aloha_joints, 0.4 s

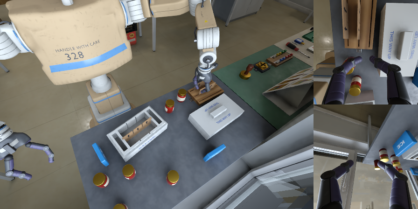R joints 90 68 -83 126 -69 -20 39, 439 -328 174, 55 15 -82, -26 96 0, 60, tips 0 -39 146, 0 38 146. L joints 116 47 -127 90 -76 10 -45, 415 440 129, 2 14 -99, 99 10 3, 18, tips 0 17 146, 0 -17 146. Torso joints 516. Base. Camera 750 -44 741, -49 31 -82, 51 86 2
[2.017, 0.819, -2.214, 1.576, -1.324, 0.168, -0.777, 0.14, 0.000, 0.017, 0.146, 0.000, -0.017, 0.146, 1.575, 1.191, -1.445, 2.205, -1.201, -0.344, 0.676, 0.47, 0.000, -0.039, 0.146, 0.000, 0.038, 0.146, 0.516, 0.000, 0.000, 0.000]

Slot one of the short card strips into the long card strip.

[2.043, 0.938, -2.312, 1.545, -1.343, 0.055, -1.027, 0.14, 0.000, 0.017, 0.146, 0.000, -0.017, 0.147, 1.575, 1.189, -1.445, 2.204, -1.202, -0.345, 0.676, 0.48, 0.000, -0.039, 0.146, 0.000, 0.038, 0.147, 0.516, 0.000, 0.000, 0.000]
